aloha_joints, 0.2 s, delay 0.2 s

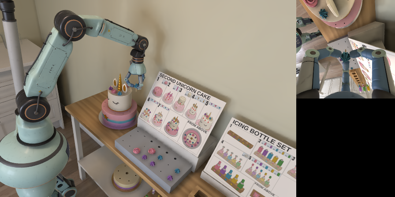R joints -8 20 89 -5 68 42, 501 50 253, -3 -7 -100, 85 -53 1, 23, tips 0 -20 131, 16 10 131, -16 10 132. Torso joints 312. Base. Camera 63 -872 845, 41 73 -54, 89 -44 8
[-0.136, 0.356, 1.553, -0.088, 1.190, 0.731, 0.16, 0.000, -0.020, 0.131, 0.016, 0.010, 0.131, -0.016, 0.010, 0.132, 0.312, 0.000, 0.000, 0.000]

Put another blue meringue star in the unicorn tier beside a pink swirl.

[-0.367, 0.396, 1.411, -0.104, 1.321, 0.918, 0.06, 0.000, -0.018, 0.130, 0.014, 0.009, 0.130, -0.014, 0.009, 0.130, 0.312, 0.000, 0.000, 0.000]
